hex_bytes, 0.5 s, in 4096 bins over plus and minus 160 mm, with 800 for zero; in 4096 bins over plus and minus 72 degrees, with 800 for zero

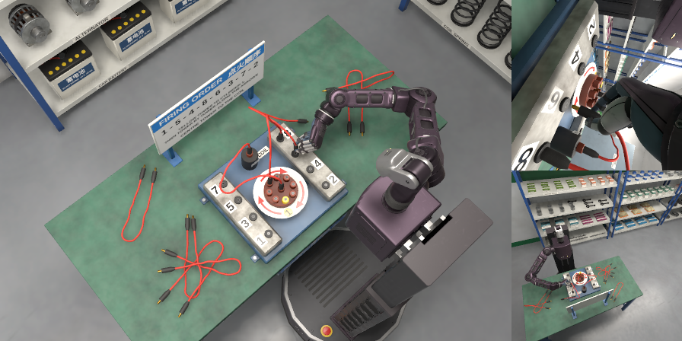R 153 1617 738, -82 54 -16, 19 1 -98, 4, tips 13 27 104, 13 50 106, 6 38 52, -8 36 47, -18 35 43. Base. Camera 1744, 1 93 38, 100 -1 0

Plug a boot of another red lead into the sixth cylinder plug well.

81E8098218127AD7E5FFF800800800800800800800800800800800800800800800800800800
